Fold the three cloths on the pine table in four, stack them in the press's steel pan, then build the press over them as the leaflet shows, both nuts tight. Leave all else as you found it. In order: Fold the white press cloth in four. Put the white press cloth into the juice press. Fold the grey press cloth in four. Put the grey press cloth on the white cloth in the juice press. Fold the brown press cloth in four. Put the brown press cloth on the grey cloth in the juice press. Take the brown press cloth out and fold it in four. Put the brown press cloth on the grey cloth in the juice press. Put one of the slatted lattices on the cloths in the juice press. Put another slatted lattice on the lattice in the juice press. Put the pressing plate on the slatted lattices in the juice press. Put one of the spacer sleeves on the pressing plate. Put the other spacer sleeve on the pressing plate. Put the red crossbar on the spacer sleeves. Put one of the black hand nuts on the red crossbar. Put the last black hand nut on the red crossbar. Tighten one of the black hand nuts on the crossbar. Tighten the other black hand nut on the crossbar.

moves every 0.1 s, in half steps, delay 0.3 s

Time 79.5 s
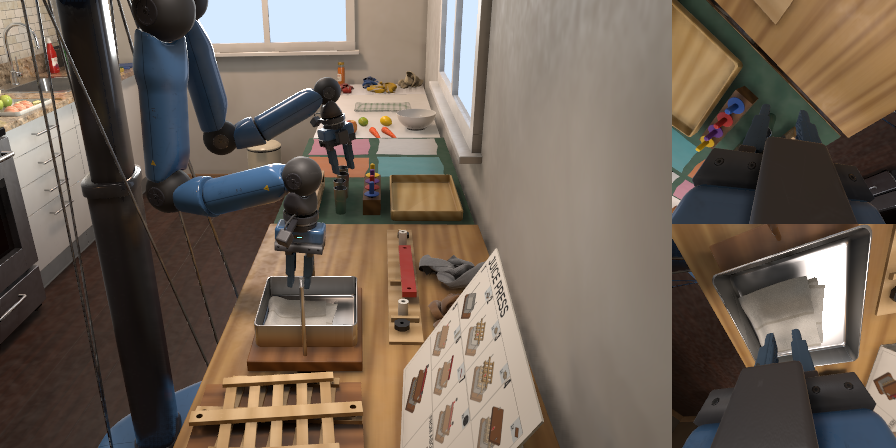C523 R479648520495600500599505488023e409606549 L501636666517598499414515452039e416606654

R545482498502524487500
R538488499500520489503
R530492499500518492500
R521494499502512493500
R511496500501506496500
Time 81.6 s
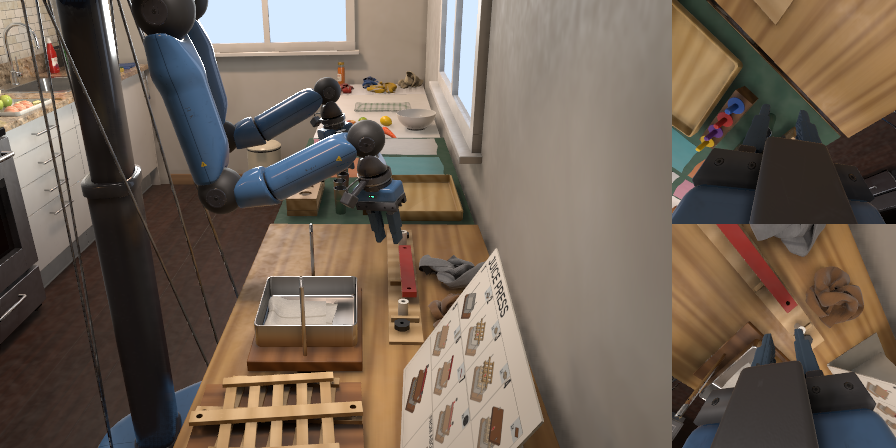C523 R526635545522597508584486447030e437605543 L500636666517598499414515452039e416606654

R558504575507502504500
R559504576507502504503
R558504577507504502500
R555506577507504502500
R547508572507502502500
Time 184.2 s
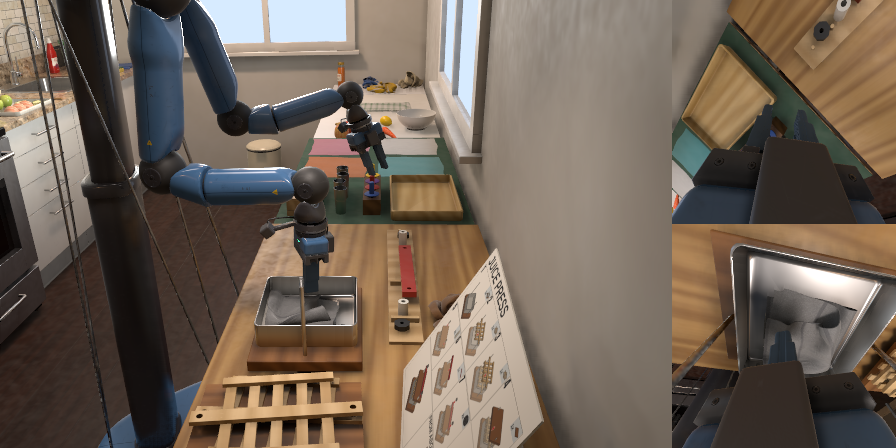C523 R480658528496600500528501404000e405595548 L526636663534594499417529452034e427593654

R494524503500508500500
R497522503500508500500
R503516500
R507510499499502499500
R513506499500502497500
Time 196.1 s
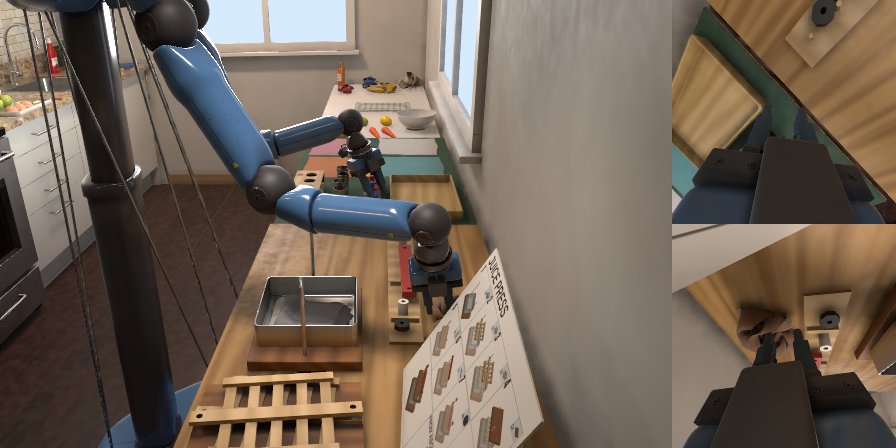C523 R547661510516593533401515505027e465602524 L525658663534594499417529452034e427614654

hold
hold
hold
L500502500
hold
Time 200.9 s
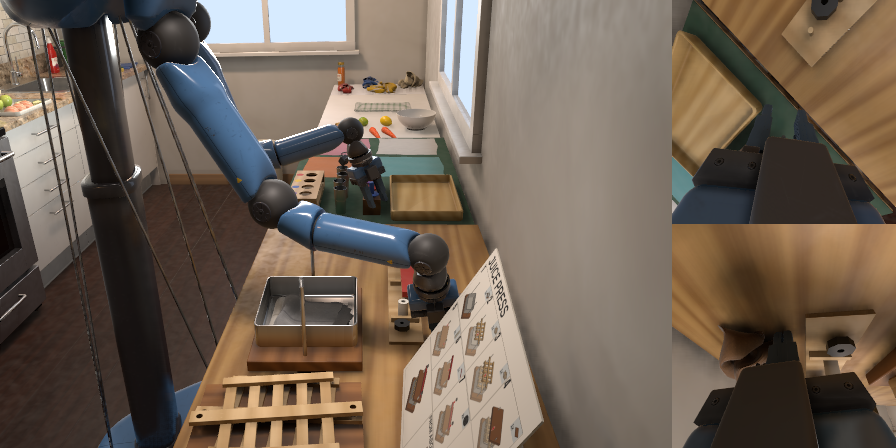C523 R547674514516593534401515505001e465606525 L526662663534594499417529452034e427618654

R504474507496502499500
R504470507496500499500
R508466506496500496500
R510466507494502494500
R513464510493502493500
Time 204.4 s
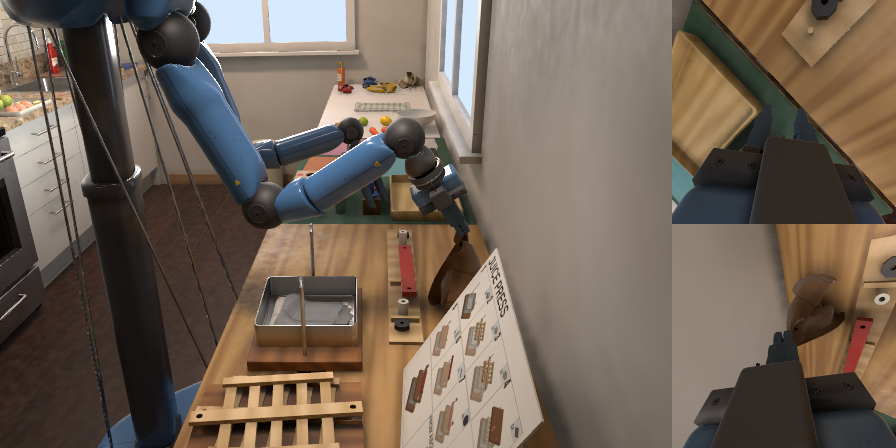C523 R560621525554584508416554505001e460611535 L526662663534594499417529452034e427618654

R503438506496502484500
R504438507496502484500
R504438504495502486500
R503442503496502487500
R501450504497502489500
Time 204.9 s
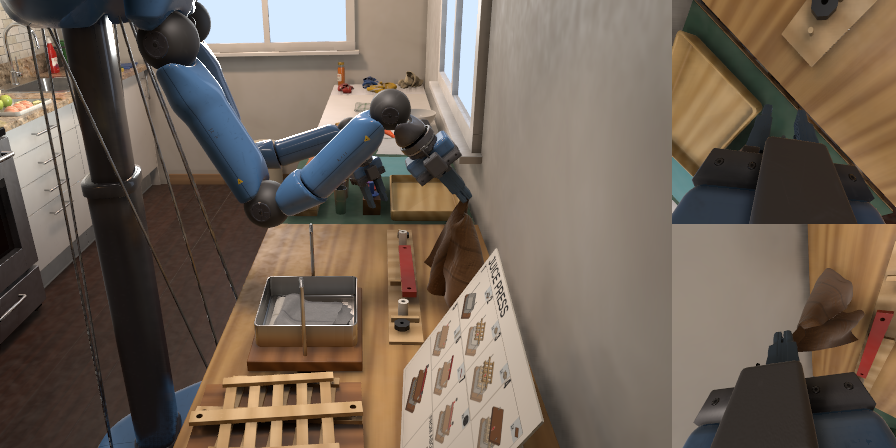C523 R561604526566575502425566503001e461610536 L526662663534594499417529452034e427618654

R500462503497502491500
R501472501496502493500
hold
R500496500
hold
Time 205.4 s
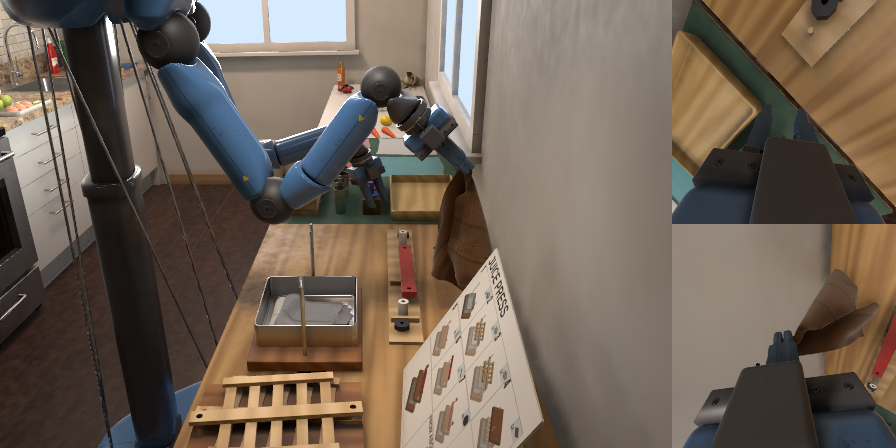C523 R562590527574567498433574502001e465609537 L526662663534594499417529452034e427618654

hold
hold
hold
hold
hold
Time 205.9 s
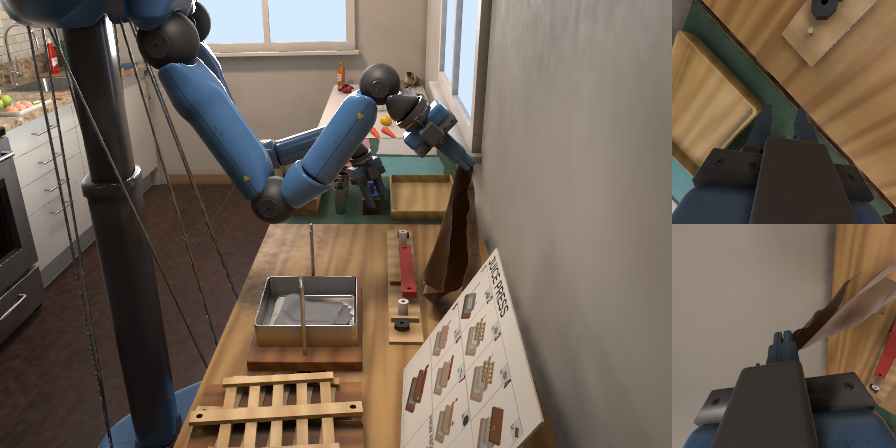C523 R562589527574567498433574502001e465609537 L526662663534594499417529452034e427618654

R499496501 L500496500
R500484500e500486500 L500486500e500486500
R500470500e499470499 L500470500e500470500
R499458499e501460499 L500456500e500460500
R497448500e506456497 L497448500e500460500
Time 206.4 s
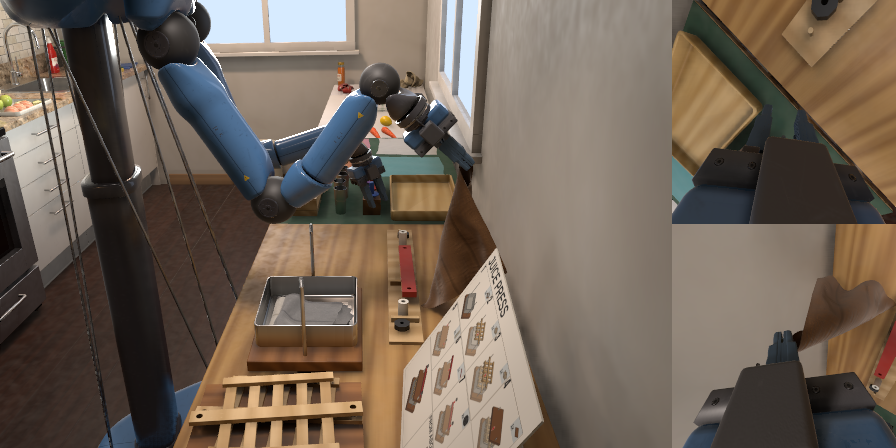C523 R562588527574567498433574502001e465607537 L526660663534594499417529452034e427617654

R499448501e506456497 L497450500e500460500
R500458500e500460500 L500458500e500460500
R500462500e499460499 L500462500e500460500
R500460500e499460499 L500462500e500460500
R500460500e499460499 L500462500e500460500
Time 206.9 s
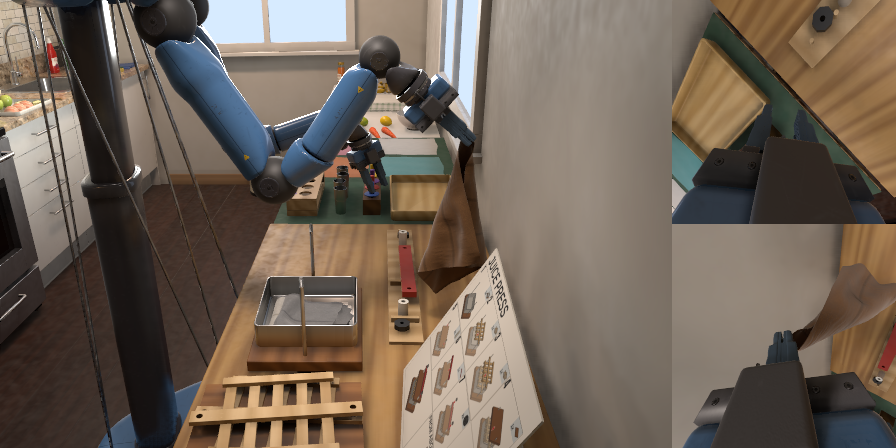C523 R561576527574567498433574502001e466598537 L525648663534594499417529452034e427608654

R500462500e497462500 L500460500e500460500
R499468501e493464501 L500466500e499460499
R497482500e490476501 L500482500e497470500
hold
R500500500
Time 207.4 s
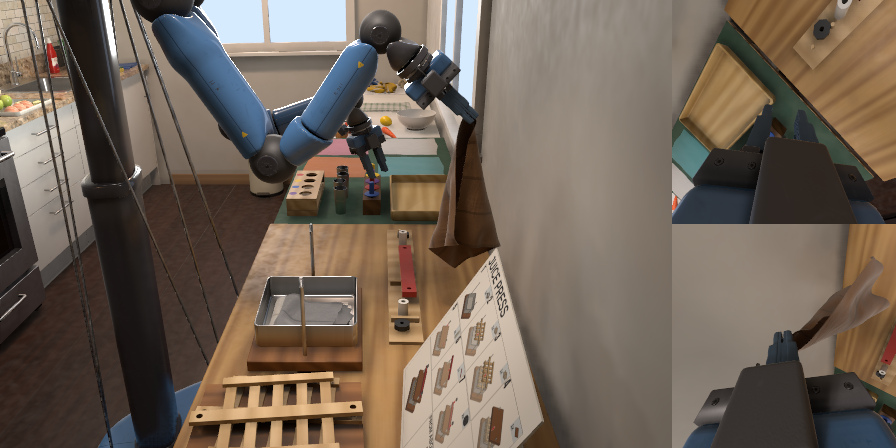C523 R562565527574567498433574502001e466587537 L526638663534594499417529452034e427597654

hold
hold
hold
hold
hold
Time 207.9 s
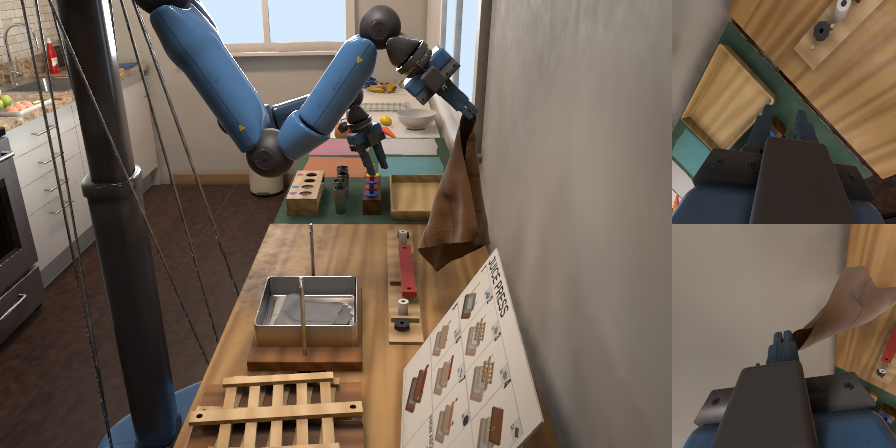C523 R562564527574567498433574502001e465584537 L526637663534594499417529452034e427593654

hold
hold
hold
hold
hold
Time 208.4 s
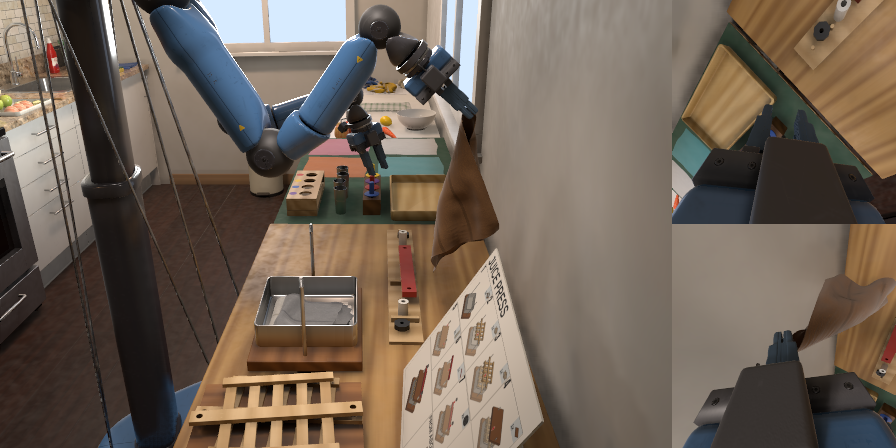C523 R561564527574567498433574502001e465584537 L526637663534594499417529452034e427593654

hold
hold
hold
hold
hold
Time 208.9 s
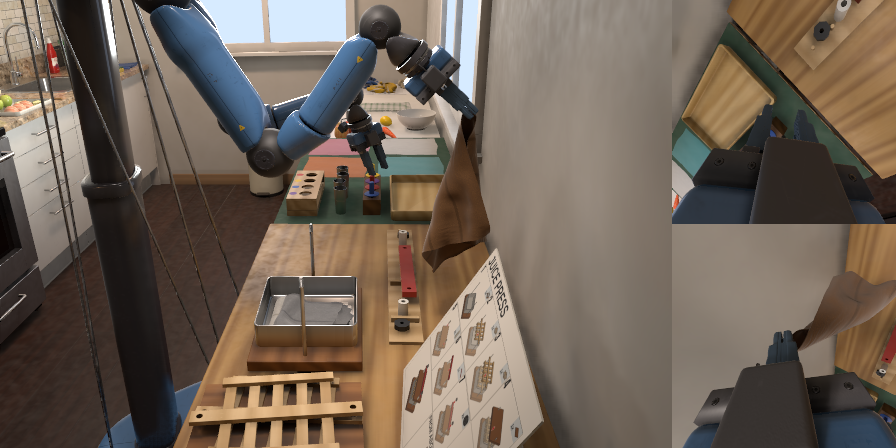C523 R562564527574567498433574502001e465584537 L526637663534594499417529452034e427593654

hold
hold
hold
hold
hold
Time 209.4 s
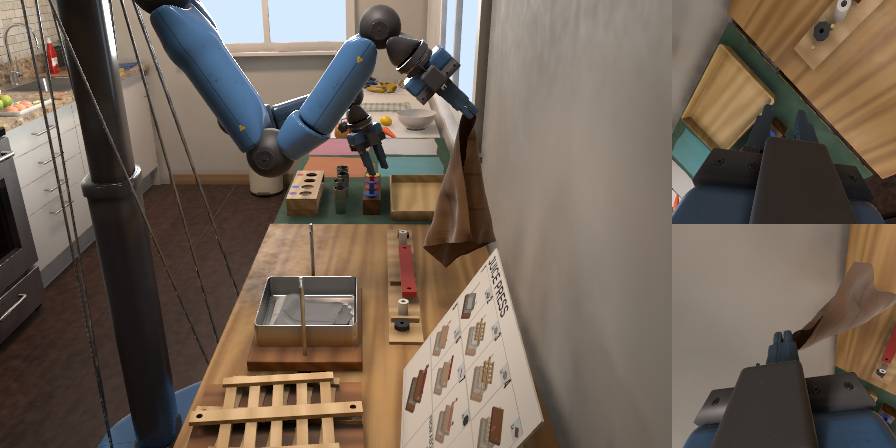C523 R562564527574567498433574502001e465584537 L526637663534594499417529452034e427593654

hold
hold
hold
hold
hold
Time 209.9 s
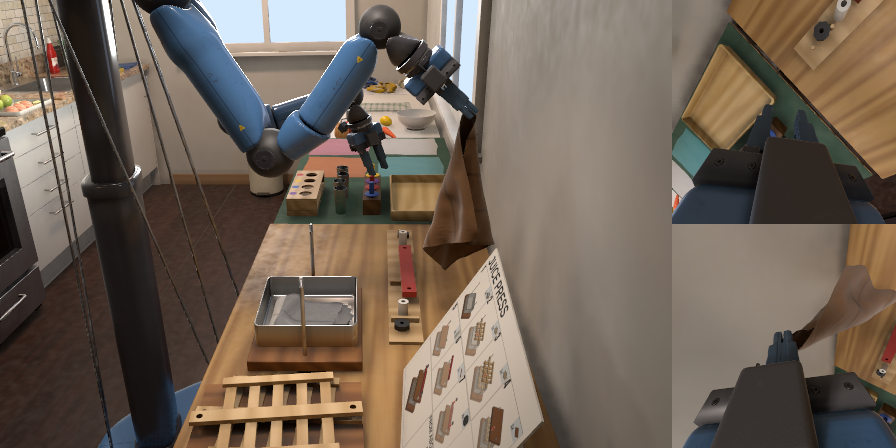C523 R562564527574567498433574502001e465584537 L526637663534594499417529452034e427593654

hold
hold
hold
hold
hold
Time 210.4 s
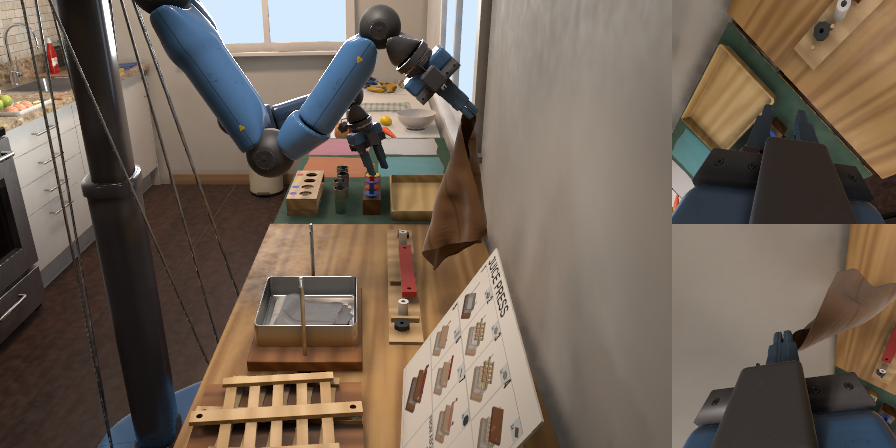C523 R562564527574567498433574502001e465584537 L526637663534594499417529452034e427593654

hold
hold
hold
hold
hold
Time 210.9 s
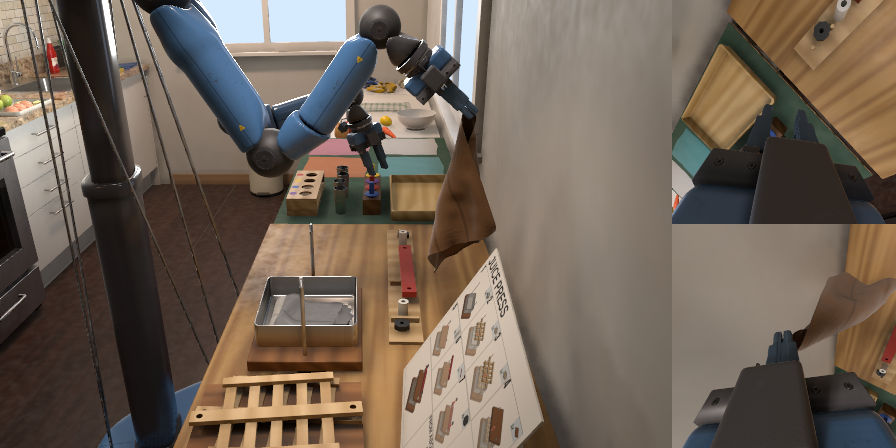C523 R562564527574567498433574502001e465584537 L526637663534594499417529452034e427593654

hold
hold
hold
hold
hold
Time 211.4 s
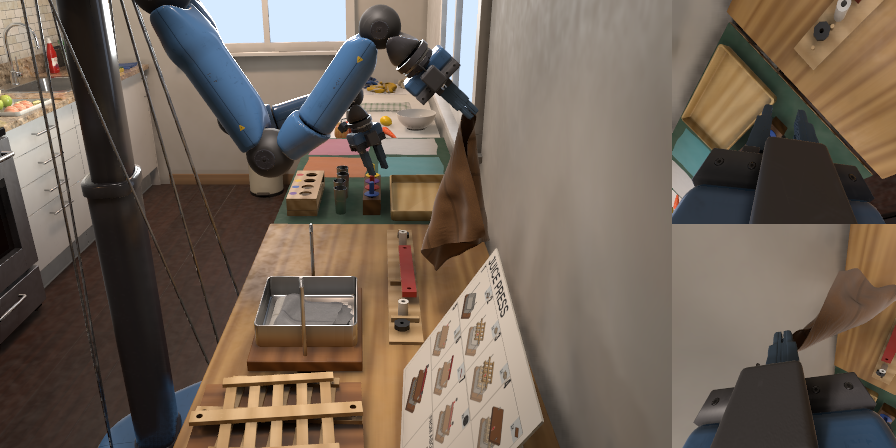C523 R562564527574567498433574502001e465584537 L526637663534594499417529452034e427593654

hold
hold
hold
hold
hold
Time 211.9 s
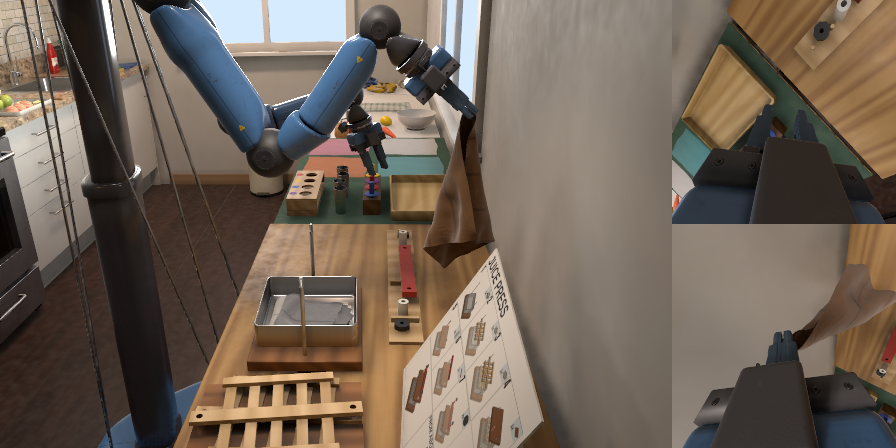C523 R562564527574567498433574502001e465584537 L526637663534594499417529452034e427593654

hold
hold
hold
hold
hold
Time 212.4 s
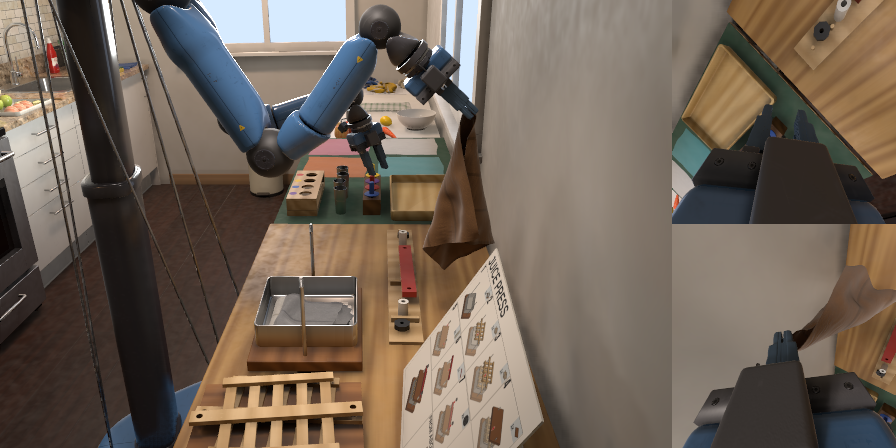C523 R562564527574567498433574502001e465584537 L526637663534594499417529452034e427593654

hold
hold
hold
hold
hold
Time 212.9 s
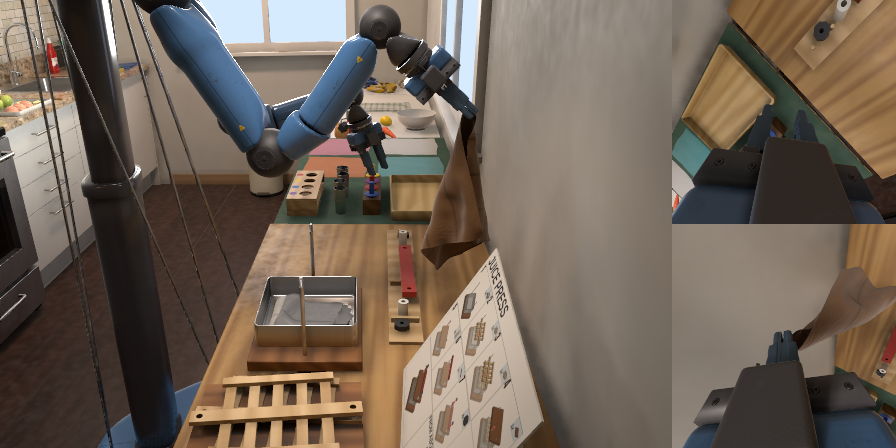C523 R562564527574567498433574502001e465584537 L526637663534594499417529452034e427593654

hold
R498498507496494499500 L499496499497500497500
R498498516490488498500 L497492497494502494500
R497498523486484500500 L496488499490504493500
R495496527483480500500 L496486499487504493500
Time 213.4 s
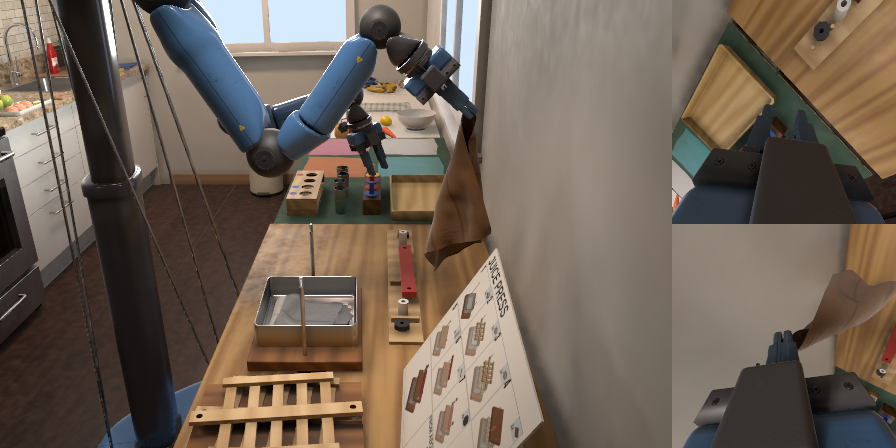C523 R562564528574567498433574501001e465584537 L526636663534594499417530452034e427593654

R492496532480476500500 L496486496486504491500
R491496534477476500500 L494486494486504488500
R491496534477476500500 L496486496486504488500
R489498535477476500500 L497486494485504490500
R487498535477474500500 L496488493485504490500
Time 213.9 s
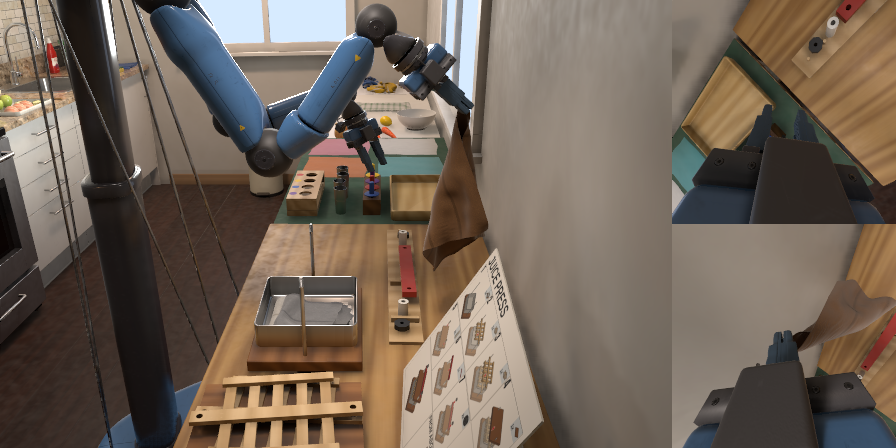C523 R560564535575567501435573477001e464584539 L525633662541590488418531452034e424594655

R487498535480474500500 L496490493485504490500
R487498538480476500500 L497492494485504490500
R487498538477476500500 L499492493485504490500
R484498538477474500500 L497494491480506491500
R482500539479474498500 L496496490477510494497
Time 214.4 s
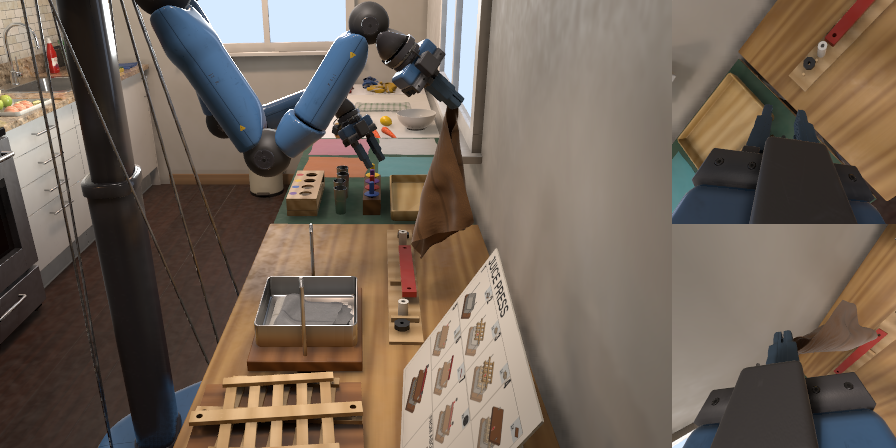C523 R557563545574567505445565448001e462585543 L524630660549583473419532450034e419595655

R481500541479474498500 L497498489477510497500
R479500542479474498500 L496496487477510497500
R475500543479474498500 L496496487476510495500
R472498543480474497500 L497496486476512495500
R472498543480474497500 L496494484477512497500
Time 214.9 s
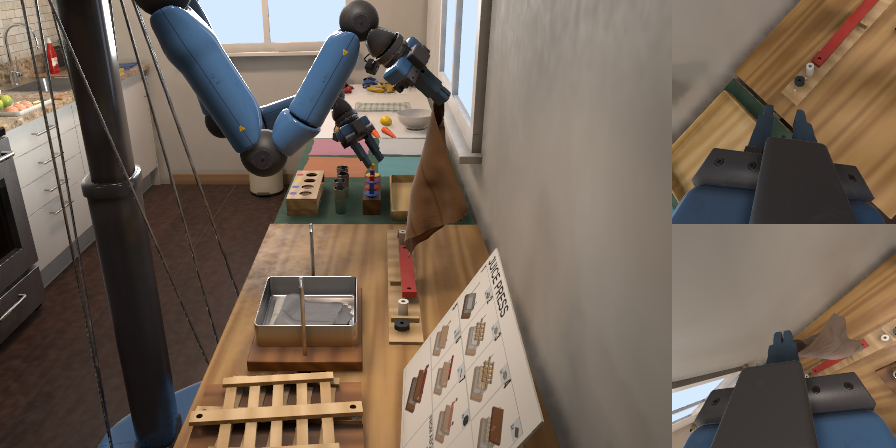C523 R552563557574567509464550421001e459587548 L523629657551571452417527451031e419595657

R472500543479474498500 L496494484477510497500
R471500542479474498500 L496496484476510495500
R471500539479474498500 L497496486477512497500
R472500538479476498500 L497494486477510497500
R474500536480474497500 L497494486476510498500
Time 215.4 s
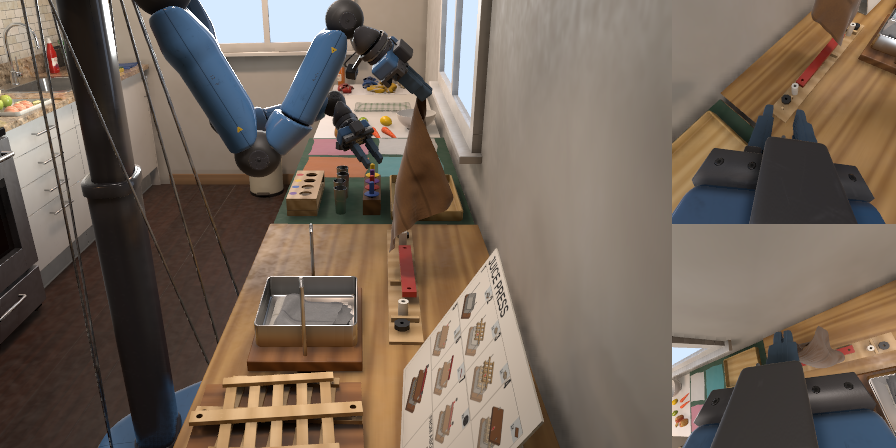C523 R545563568573567513484535408001e456588551 L522627653549558434414520454031e421594659

R473500535480474497500 L497496486477510500500
R473502532480474497500 L497496486480510500500
R473502532480474497500 L497498483480508500500
R473504532480474497500 L497498483480508500500
R473504529480474497500 L496500484480510500500
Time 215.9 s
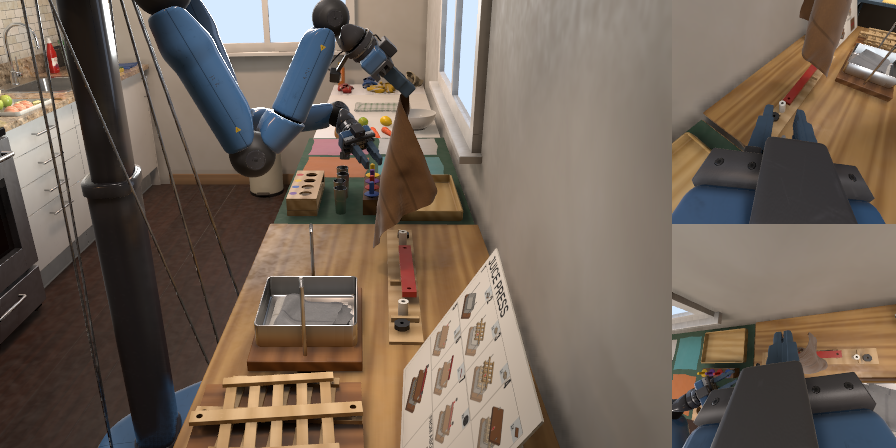C523 R537563578571568517509516402001e453589554 L522626649542540419410512459031e425593662

R473504529482474495500 L497500486480510500497
R473506529482474495500 L497500483480508500500
R473506526480474497500 L497500483480508500500
R474506522480476497500 L496502484482508501500
R478504518485480495500 L499502487484508501500
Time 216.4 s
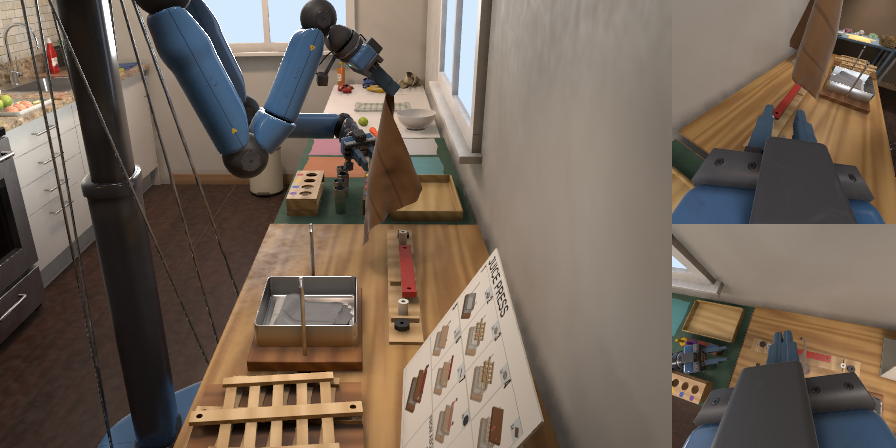C523 R529564586569569522533497406001e449590557 L521626645535523409406505465031e431591665

R483504514489484497500 L500500489489506500500
R488502511492488500500 L500500492492504500500
R494500506
R497500500499498499500
hold
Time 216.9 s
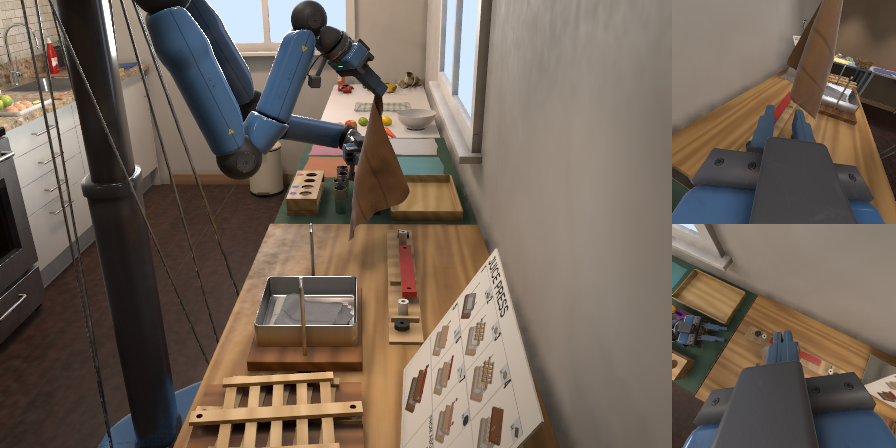C523 R523566592566571524550482416001e445591558 L521627641529509405404501471028e437588667

hold
hold
hold
hold
hold
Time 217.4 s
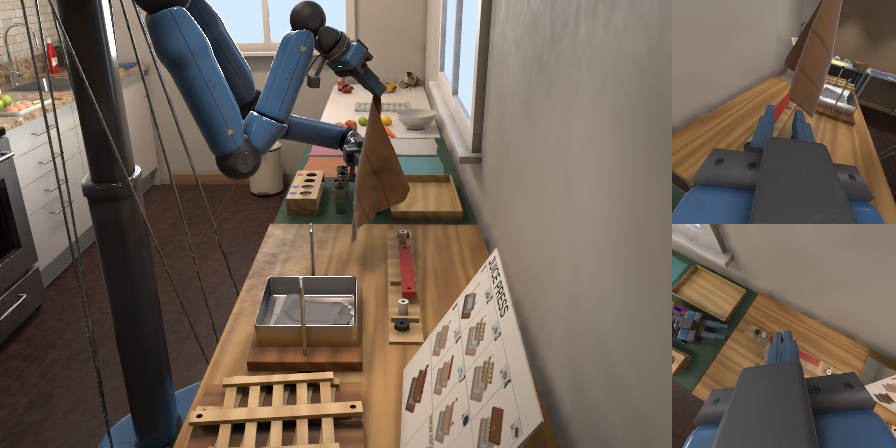C523 R523566592566570525552480417001e445591558 L521627641528508404404500472028e438588667

hold
hold
hold
hold
hold
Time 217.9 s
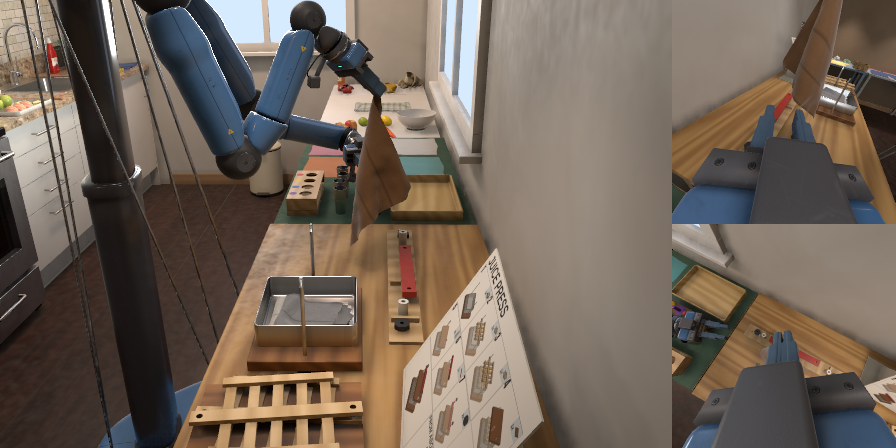C523 R523566592566571525552480417001e445591558 L521627641528509404404500472028e438588667

hold
hold
hold
hold
hold
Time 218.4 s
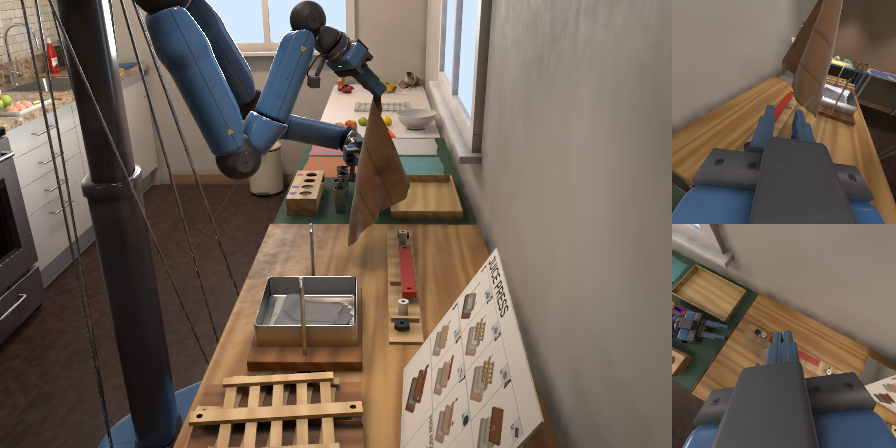C523 R523566592566571525552480417001e445591558 L521627641528509404404500472028e438588667

hold
hold
hold
hold
hold
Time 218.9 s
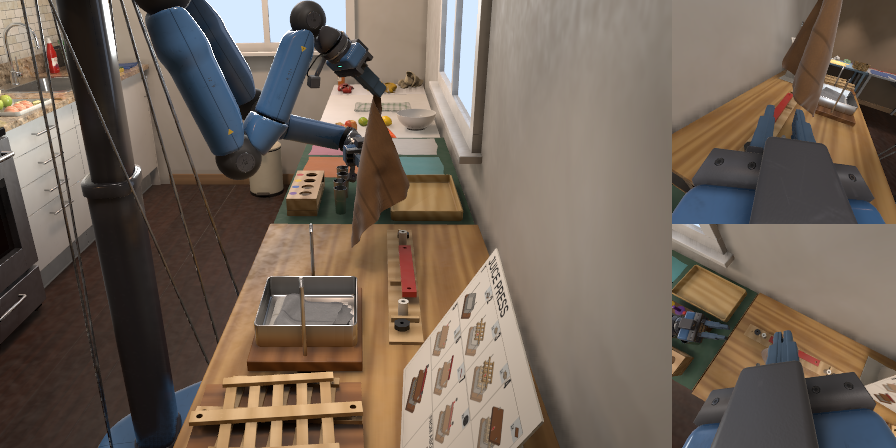C523 R523566592566571525552480417001e445591558 L521627641528509404404500472028e438588667

hold
hold
hold
hold
hold
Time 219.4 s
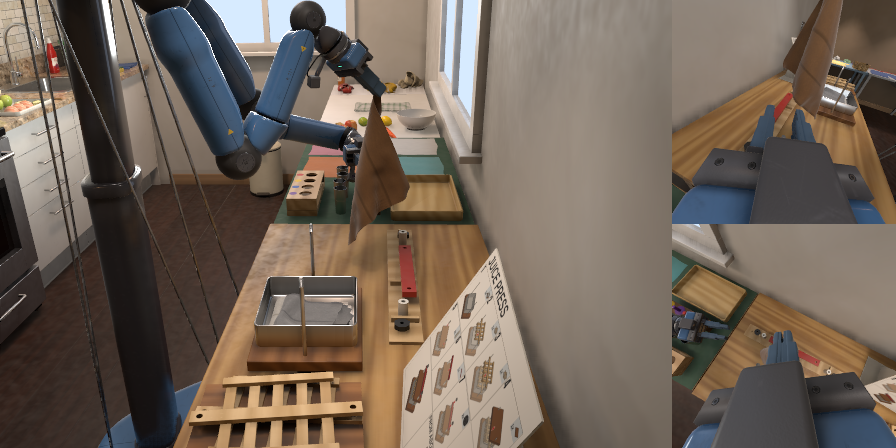C523 R523566592566571525552480417001e445591558 L521627641528509404404500472028e438588667

hold
hold
hold
hold
hold
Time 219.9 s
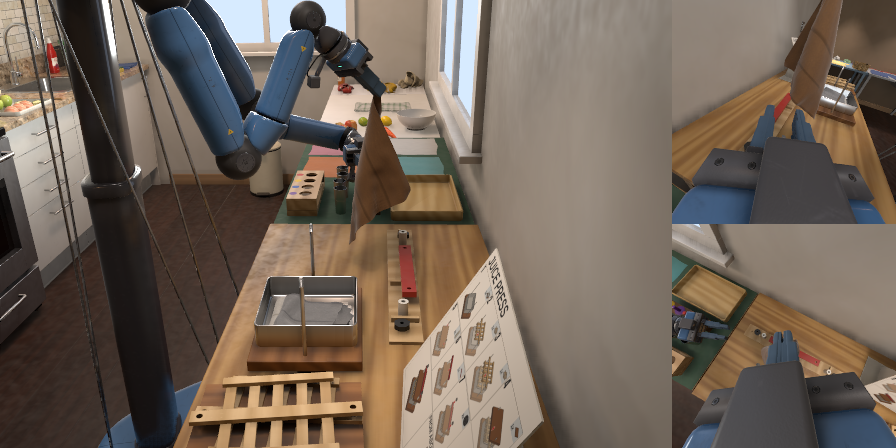C523 R523566592566571525552480417001e445591558 L521627641528509404404500472028e438588667

hold
hold
hold
hold
hold
